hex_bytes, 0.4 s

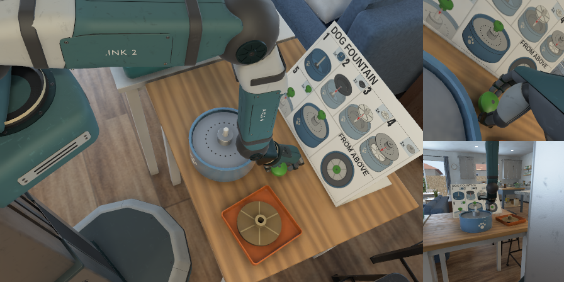R 223 890 410, 0 100 0, 98 0 20, 47, tips 15 16 124, 21 77 125, 5 77 125. Base. Camera 921, 3 88 48, 100 -3 0

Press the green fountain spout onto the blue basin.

800800813800800800B9080D8C47DC7F477F7E88007C17F6800800800
